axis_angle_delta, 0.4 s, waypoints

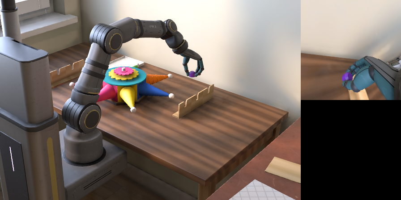R 576 -79 87, 1 0 -100, 66 -75 1, 17, tips 12 23 104, 20 53 106, 5 53 105. Base. Camera -812 -1034 844, 68 57 -46, 65 -76 1

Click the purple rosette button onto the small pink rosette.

position: -13.0 13.1 3.5; rotation: 0.02 0.04 -1.00 8.0; gripper: 0.3; thumb: 0.3 2.1 -0.7; index: -0.2 -1.2 -0.4; middle: 0.0 -0.9 -0.4
base: 0.0 0.0 0.0
